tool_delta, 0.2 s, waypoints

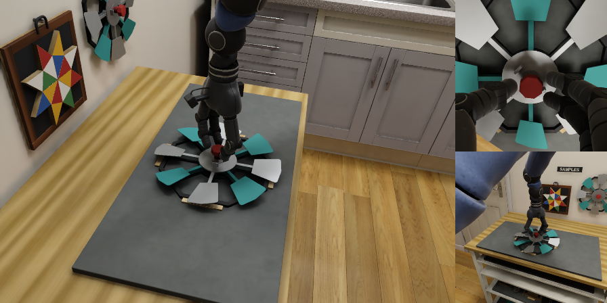R 16 531 708, 0 100 1, -50 -1 87, 35, tips 0 -30 176, 15 28 178, -15 28 178. Base. Camera 609, 4 61 79, 100 -7 0

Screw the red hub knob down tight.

R500500500500500500492t500504500i500495500m500496500 B500500500
